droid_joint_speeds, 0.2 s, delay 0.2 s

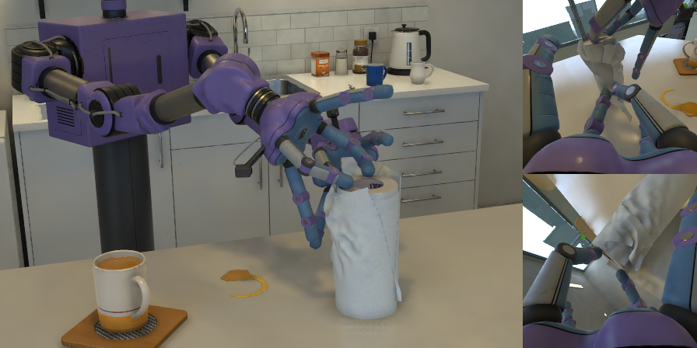R joints 78 6 32 32 -57 -91, 1028 -298 1254, 88 12 -46, -14 99 0, 46, tips 0 -33 179, 143 0 160, -1 32 179, -145 0 158. L joints 66 -19 26 74 -37 59, 934 -186 1175, 67 -73 -10, -59 -61 53, 0, tips 0 10 182, 116 0 177, 1 -6 182, -116 0 177. Camera 1782 -1286 1633, -67 69 -29, 72 69 -2

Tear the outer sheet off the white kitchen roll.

[0.00, 0.00, 0.00, 0.00, 0.00, 0.00, 0.75, 0.000, 0.000, 0.000, 0.000, 0.000, 0.000, 0.006, 0.004, -0.003, 0.000, 0.000, 0.000, 0.00, 0.00, 0.00, 0.00, 0.00, 0.00, 1.00, 0.000, 0.000, 0.000, 0.000, 0.000, 0.000, 0.000, 0.000, 0.000, 0.000, 0.000, 0.000]
